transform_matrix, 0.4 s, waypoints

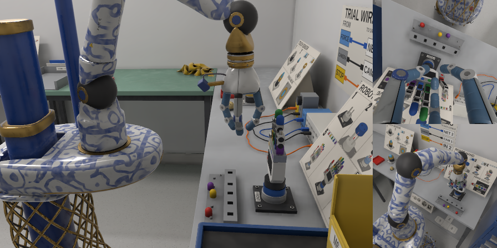R 457 -156 1006, 3 0 -100, 22 97 1, 25, tips 0 -21 146, 18 10 146, -18 10 146. Base. Camera 378 -903 1311, -7 93 -37, 100 6 -4
matrix: -0.974 0.224 0.029 0.457 0.224 0.974 0.003 -0.156 -0.028 0.009 -1.000 1.006; gripper: 0.025; thumb: 0.000 -0.021 0.146; index: 0.018 0.010 0.146; middle: -0.018 0.010 0.146
base: 0.000 0.000 0.000

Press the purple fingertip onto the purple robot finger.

matrix: -0.927 0.376 0.007 0.392 0.376 0.927 -0.004 -0.123 -0.008 -0.001 -1.000 0.882; thumb: 0.000 -0.020 0.147
